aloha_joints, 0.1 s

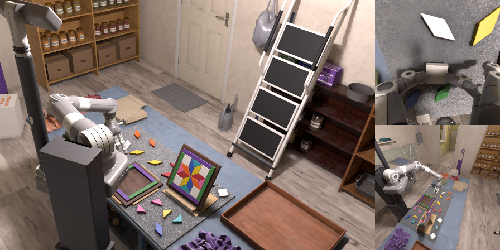R joints -63 92 -62 78 62 74 89, 604 265 53, -3 -5 -100, -54 -84 6, 41, tips 0 -35 158, 30 109 169, 0 29 160, -30 110 168. Torso joints 981. Base. Camera -903 -674 1435, 79 25 -57, 34 -94 6
[-1.100, 1.611, -1.078, 1.364, 1.083, 1.296, 1.555, 0.27, 0.000, -0.035, 0.158, 0.030, 0.109, 0.169, 0.000, 0.029, 0.160, -0.030, 0.110, 0.168, 0.981, 0.000, 0.000, 0.000]

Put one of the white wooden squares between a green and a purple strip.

[-1.140, 1.585, -1.096, 1.449, 1.086, 1.319, 1.593, 0.17, 0.000, -0.032, 0.157, 0.030, 0.105, 0.170, 0.000, 0.024, 0.159, -0.030, 0.107, 0.170, 0.980, 0.000, 0.000, 0.000]
